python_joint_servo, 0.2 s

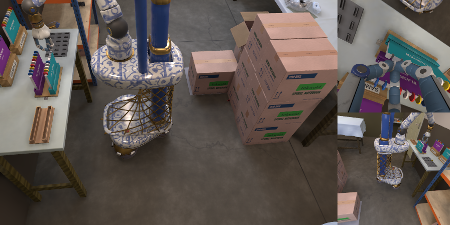R joints 53 29 63 117 -33 54 -62, 447 -11 942, -1 -1 -100, -1 100 -1, 0, tips 0 -8 145, 4 5 145, -6 5 144. Torso joints 513. Base. Camera -21 1178 1915, -12 -58 -80, -99 12 6
arm.servo_j([0.917, 0.500, 1.099, 2.043, -0.569, 0.951, -1.089])
arm.gripper.move(0.000)
arm.move_thumb(0.000, -0.008, 0.145)
arm.move_index(0.004, 0.005, 0.145)
arm.move_middle(-0.006, 0.005, 0.144)
torso.move(0.513)
base.move(0.000, 0.000, 0.000)

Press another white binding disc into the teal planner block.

arm.servo_j([0.854, 0.492, 1.100, 2.035, -0.555, 0.959, -1.037])
arm.gripper.move(0.039)
arm.move_thumb(0.000, 0.021, 0.123)
arm.move_index(-0.028, -0.016, 0.110)
arm.move_middle(0.025, -0.015, 0.112)
